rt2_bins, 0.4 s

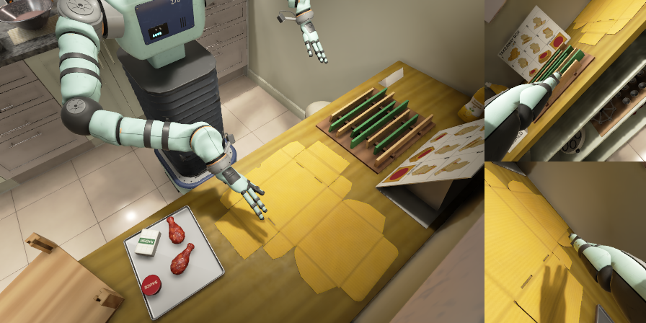R 672 -123 803, 17 1 -99, 98 8 17, 25, tips 47 87 63, 22 121 81, 3 128 86. L 361 424 868, 1 0 -100, -100 1 -1, 24, tips 47 -87 62, 22 -121 81, 3 -127 89. Base. Camera 940 -303 1445, -47 33 -82, 60 80 -3

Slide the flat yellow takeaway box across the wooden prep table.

0 128 128 122 128 128 128 177 128 128 128 128 128 128 128 128 128 182 77 113 129 120 125 180 128 128 128 128 128 128 128 128 128 128 128 128
